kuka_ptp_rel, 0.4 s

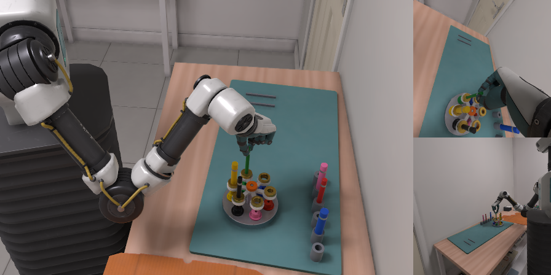R joints 23 20 121 44 -105 -17, 469 -228 181, 0 0 -100, 76 65 0, 0, tips 15 37 124, 16 55 125, 7 45 63, -10 42 56, -22 42 51. Torso joints 364. Base. Camera 191 -969 970, 16 70 -69, 97 -23 0

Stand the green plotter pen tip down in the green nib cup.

PTP_REL {A1 -1.12, A2 -0.32, A3 -0.58, A4 -0.71, A5 1.30, A6 -1.03}
